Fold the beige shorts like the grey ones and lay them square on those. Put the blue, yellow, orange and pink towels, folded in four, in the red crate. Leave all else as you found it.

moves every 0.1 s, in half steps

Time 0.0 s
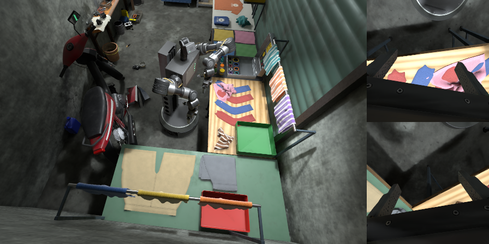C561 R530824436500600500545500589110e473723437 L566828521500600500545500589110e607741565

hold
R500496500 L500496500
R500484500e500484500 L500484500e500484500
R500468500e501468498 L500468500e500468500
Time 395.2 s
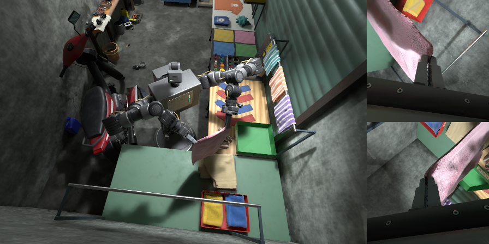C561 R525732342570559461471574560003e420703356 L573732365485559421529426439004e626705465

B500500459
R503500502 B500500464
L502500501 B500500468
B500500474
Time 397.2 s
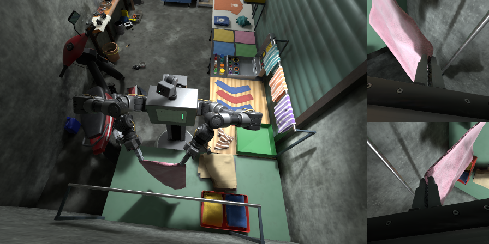C561 R453733316538559429509574567003e372703387 L506733309445559442491426433004e604705366

R507496508
L507496508
hold
hold
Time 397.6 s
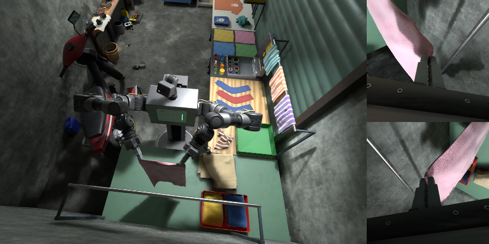C561 R453732317537559428509574566003e371703387 L506732310444559442491426434004e603705363

hold
B500500500
hold
hold
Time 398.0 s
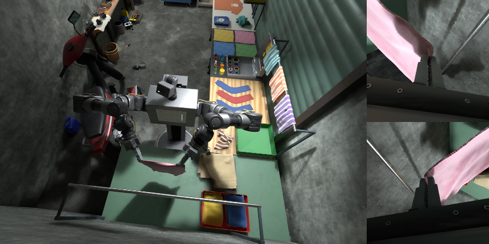C561 R453732317537559429509574566003e371703388 L506732310444559442491426434004e603705363

hold
hold
hold
hold
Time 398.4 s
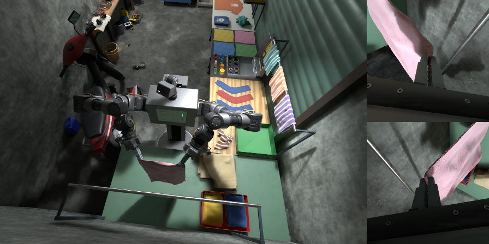C561 R453732317537559429509574566003e371703388 L506732310444559442491426434004e603705363

hold
hold
hold
hold
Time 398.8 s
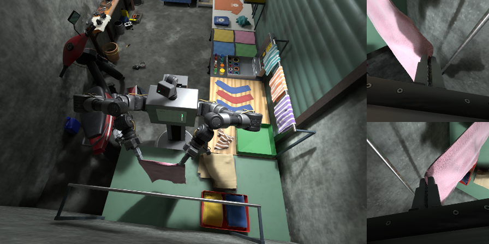C561 R453732317537559429509574566003e371703388 L506732310444559442491426434004e603705363

hold
hold
hold
hold
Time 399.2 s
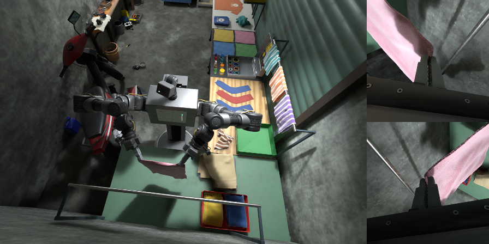C561 R453732317537559429509574566003e371703388 L506732310444559442491426434004e603705363

hold
hold
hold
hold
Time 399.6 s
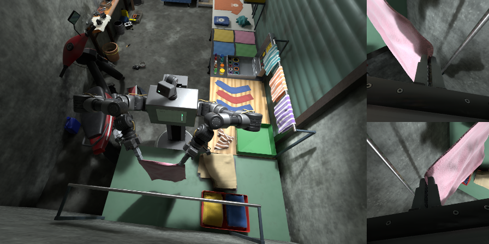C561 R453732317537559429509574566003e371703388 L506732310444559442491426434004e603705363

hold
hold
hold
hold
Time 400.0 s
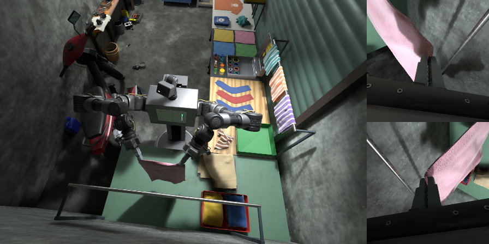C561 R453732317537559429509574566003e371703388 L506732310444559442491426434004e603705363

hold
hold
hold
hold
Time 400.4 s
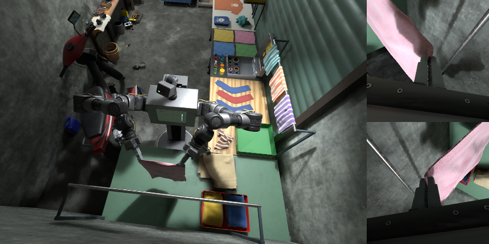C561 R453732317537559429509574566003e371703388 L506732310444559442491426434004e603705363

hold
hold
hold
hold
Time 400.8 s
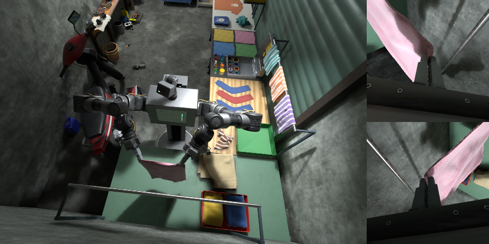C561 R453732317537559429509574566003e371703388 L506732310444559442491426434004e603705363

hold
hold
hold
hold
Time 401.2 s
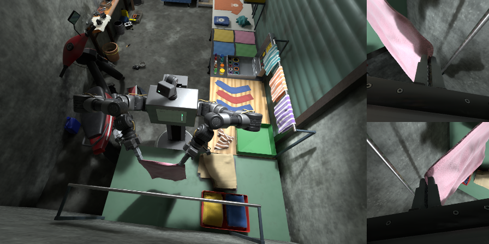C561 R453732317537559429509574566003e371703388 L506732310444559442491426434004e603705363

hold
hold
hold
hold
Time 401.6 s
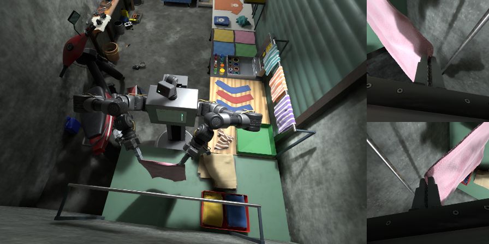C561 R453732317537559429509574566003e371703388 L506732310444559442491426434004e603705363

hold
hold
hold
hold
